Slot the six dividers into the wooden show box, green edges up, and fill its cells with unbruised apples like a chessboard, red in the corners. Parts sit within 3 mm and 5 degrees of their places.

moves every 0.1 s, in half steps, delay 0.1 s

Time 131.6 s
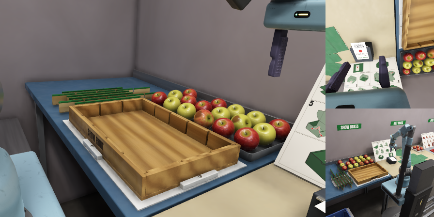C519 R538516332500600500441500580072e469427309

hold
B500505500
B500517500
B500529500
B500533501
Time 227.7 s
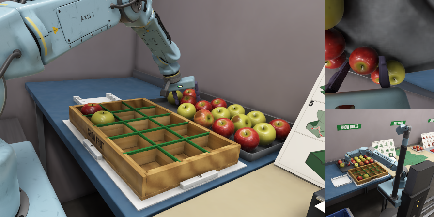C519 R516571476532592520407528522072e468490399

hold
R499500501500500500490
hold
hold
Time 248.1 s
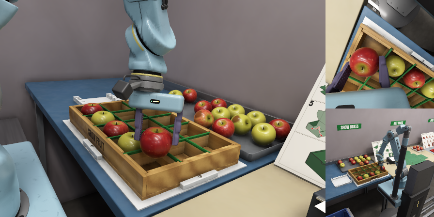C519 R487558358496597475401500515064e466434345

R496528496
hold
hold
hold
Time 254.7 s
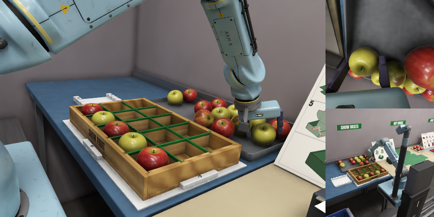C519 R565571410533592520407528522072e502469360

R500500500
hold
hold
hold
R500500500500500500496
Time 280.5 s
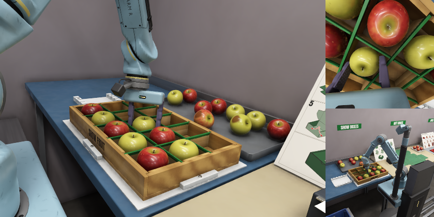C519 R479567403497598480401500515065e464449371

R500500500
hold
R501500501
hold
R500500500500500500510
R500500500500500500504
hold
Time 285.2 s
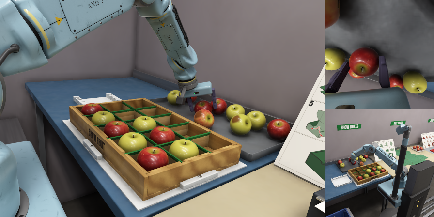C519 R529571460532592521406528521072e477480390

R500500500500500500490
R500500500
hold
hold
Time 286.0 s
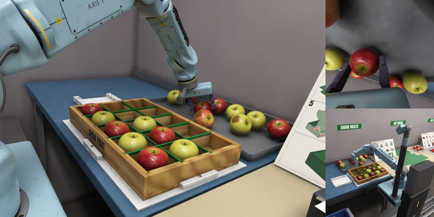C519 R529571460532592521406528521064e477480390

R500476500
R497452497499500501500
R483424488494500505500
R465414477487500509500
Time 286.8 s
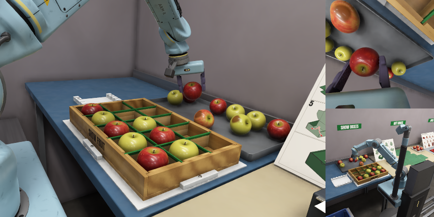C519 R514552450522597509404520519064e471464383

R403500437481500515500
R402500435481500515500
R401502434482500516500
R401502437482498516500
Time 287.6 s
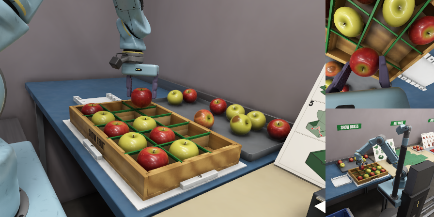C519 R475553425502599485401504515064e457448374

R468552478
R485544490
R496524496
R499508499
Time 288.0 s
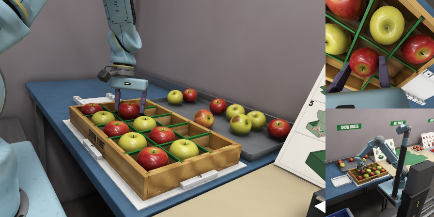C519 R467563419497598480401500515064e457451377

R500500500500500500500
hold
hold
hold
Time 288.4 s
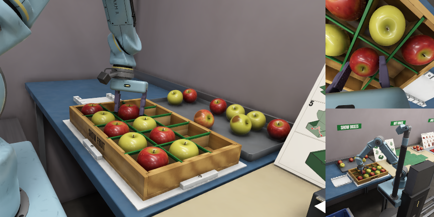C519 R467564419497598480401500515064e457452378

R501506501
R501512501
R500514500
R500514500
R500510500
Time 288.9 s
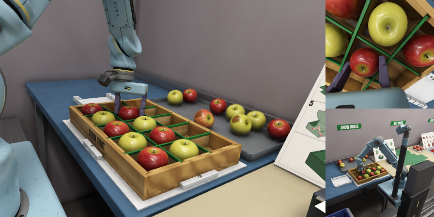C519 R467566419497598480401500515064e457453379

R500506500
hold
hold
R500500500
R501500501
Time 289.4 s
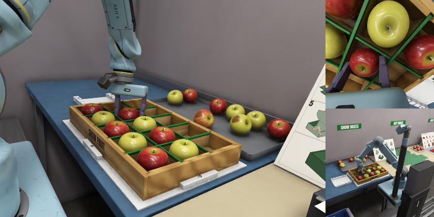C519 R467567419497598480401500515064e457454379

hold
hold
hold
R500500500500500500510
R500500500500500500504
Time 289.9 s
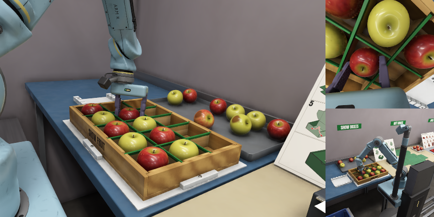C519 R467567419497598480401500515064e458454379

hold
hold
hold
hold
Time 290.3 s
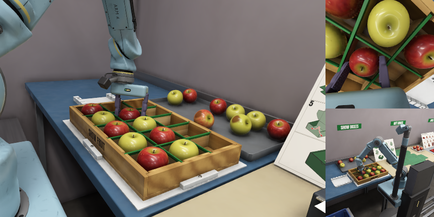C519 R467567419497598480401500515068e458454379

hold
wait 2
R499500499
R499496499
R499478499
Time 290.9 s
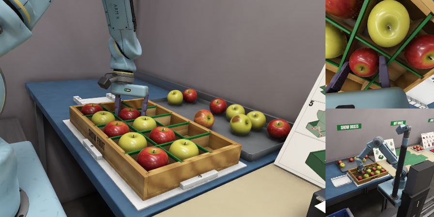C519 R467567419497598480401500515068e458454379

R501462504
R514468533509506497500
R529484566519514496504
R539496586524518494500
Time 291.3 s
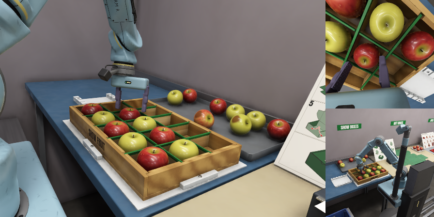C519 R468561422497598483401500517068e457451377

R546500597527520491500
R546502599527520491500
R547500601529520490500
R549500600530520488500
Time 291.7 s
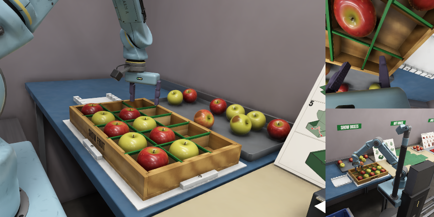C519 R477561442501600501405501530072e459457382

R547500598529520487500
R549500600527520485500
R546500599527520485500
R549500600526522484500
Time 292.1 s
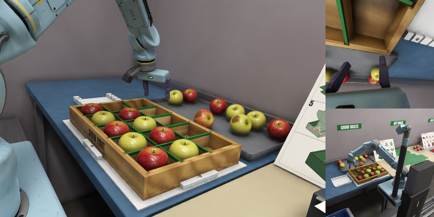C519 R487560463512597521410502544072e459465389

R547498595526520484500
R542498584522518485500
R536498571519514485500
R526500558515512489500
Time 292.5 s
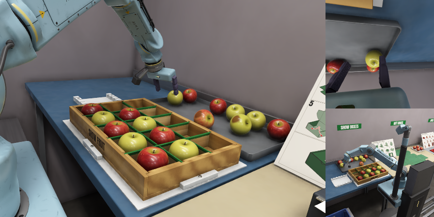C519 R497560483526590535418502557072e457478397

R521500543512508492500
R513500523506504495500
hold
hold
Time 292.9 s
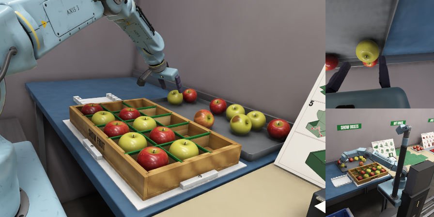C519 R502560493534585540422502562072e456487402

hold
hold
hold
R507516507500502500500
R512532516
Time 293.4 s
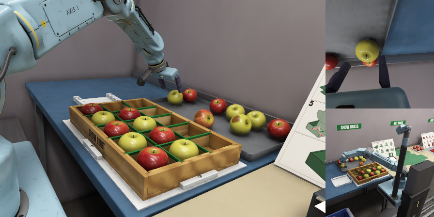C519 R502560493534585540422502563072e456487402

R518542519
R516536515
R514526509
R508514506
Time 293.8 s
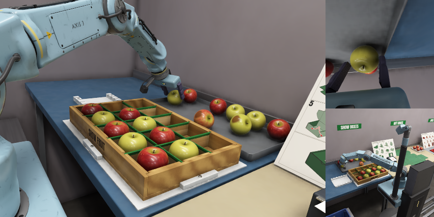C519 R505568496535585540423502563072e458497404

hold
hold
R500502500500500500490
hold
hold
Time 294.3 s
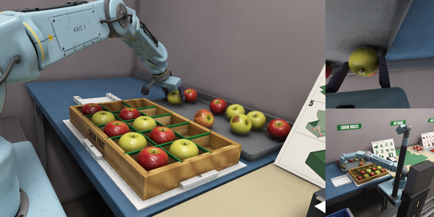C519 R506569497535585540422502563072e459500405

hold
hold
R500500500500500500496
hold
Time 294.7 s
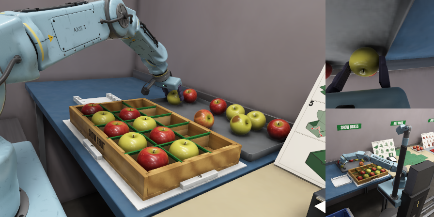C519 R506569497535585540423502563065e460500405

hold
R499480499
R497458497
R488430487496494504500
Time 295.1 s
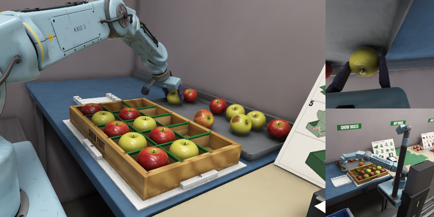C519 R506568497535585540423502563064e459499405

R474420472488486508500
R455432449485482511500
R439462431484482512500
R431484422483482511500
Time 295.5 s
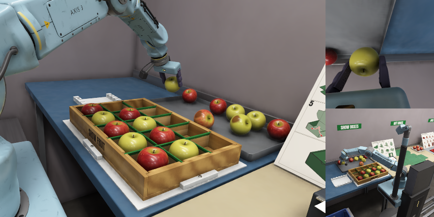C519 R500553491527589537417502556064e459483399

R431496420483480511500
R430502418483480511500
R432502418481482509500
R431500417481480509500
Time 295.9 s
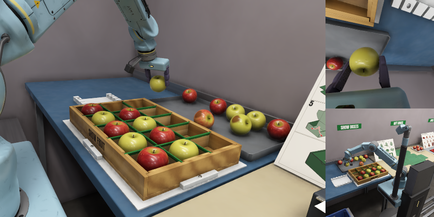C519 R485551473515595529410501544064e456465390

R431500417480480508500
R431502417480480508500
R431504420480482508500
R432508418479482506500
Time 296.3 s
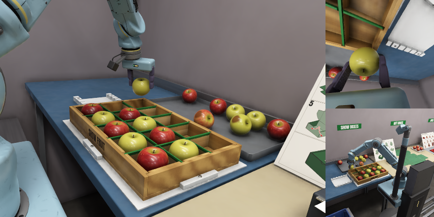C519 R470551456506598517405501530064e452455382

R436516423480482505500
R449532439483484505500
R465544456487488504500
R482548478
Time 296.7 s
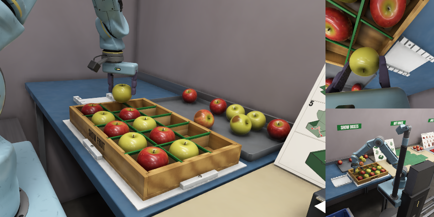C519 R457555439501600503402500518064e449450378

R492540491
R499524496
hold
hold
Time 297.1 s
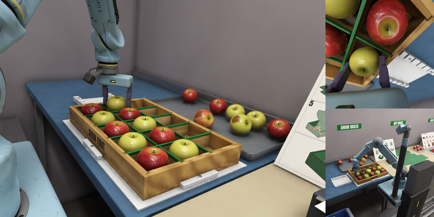C519 R454564436500600500401500515064e449453381

hold
hold
R500506500
R500512500
R500514500
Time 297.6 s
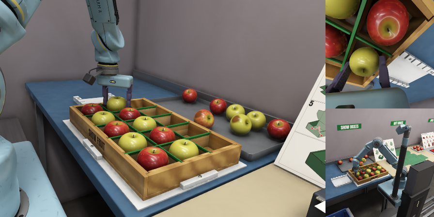C519 R455564436500600501401500515064e449453381

R500512500
R500510500
R500506500
hold
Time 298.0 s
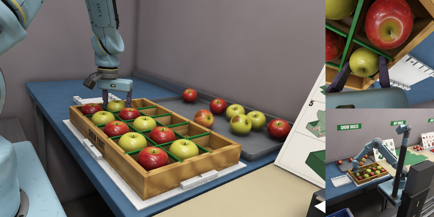C519 R455567436500600501401500515064e449455383

hold
R500502500500500500510
R500502500500500500504
hold
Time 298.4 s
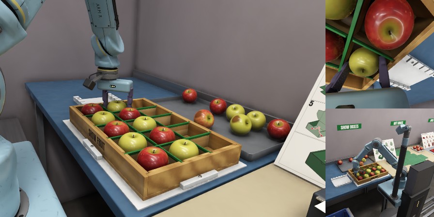C519 R454567436500600501401500515071e449455383

hold
hold
hold
hold
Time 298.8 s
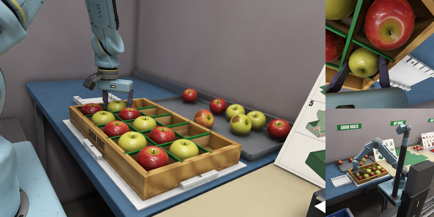C519 R455567436500600501401500515068e449455383

hold
hold
hold
R500498500
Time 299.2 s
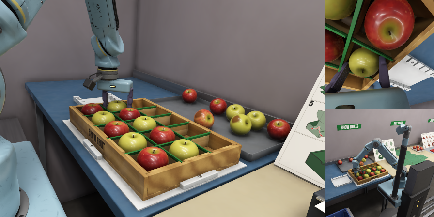C519 R455567436500600501401500515068e449455383

R500492500
R500474500
R504460504
R524460526506496495500
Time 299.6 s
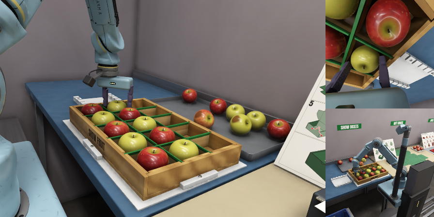C519 R455564436500600501401500515068e449453382

R549470550512494489504
R571484568516494485500
R583496578522492482500
R586500584525492483500
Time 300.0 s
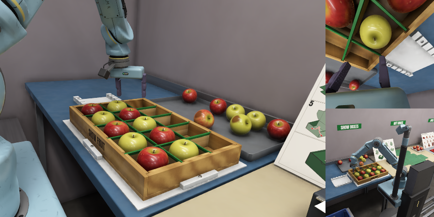C519 R466558448508599510401507511072e450453381

R585500582526492481500
R585500582526492481500
R586500584526490481500
R587498585526490481500
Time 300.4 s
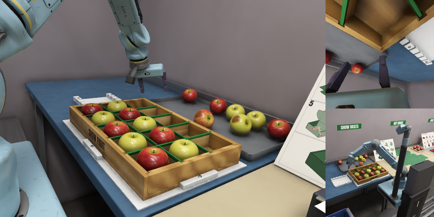C519 R485558466520593529402519507072e455461387

R584498585528492483500
R583502584528492483500
R585508582526492484500
R575516575523492487500
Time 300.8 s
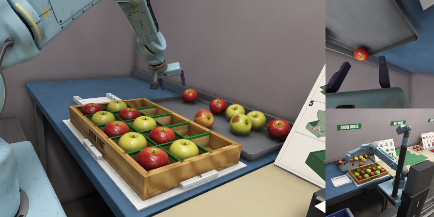C519 R503558484529583548405530505072e463473393

R563522562520494489500
R545524548513496493500
R534522534
R518514519
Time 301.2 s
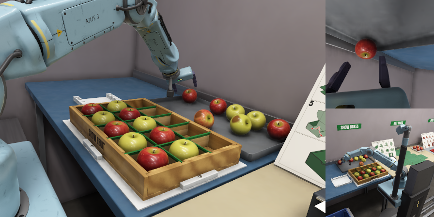C519 R515562496532575558407536505072e471489397

hold
hold
R500502500
hold
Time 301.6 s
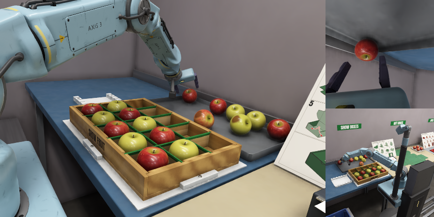C519 R517563498532575558407536505072e473494398

hold
hold
R507512510
R513526520
R517536525
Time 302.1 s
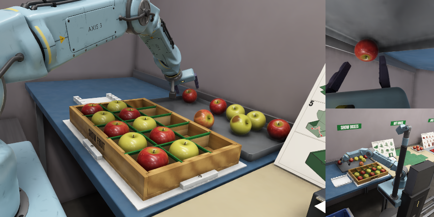C519 R517564499532575558407536505072e473496399

R516532526
R512522519
R508510509
R503500503
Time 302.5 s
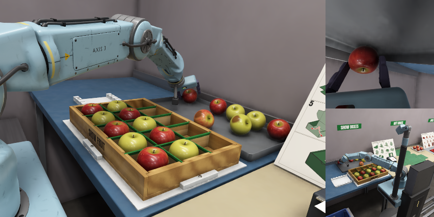C519 R521571504532575558407535505072e475510401

R501502501
hold
R500500500500500500490
hold
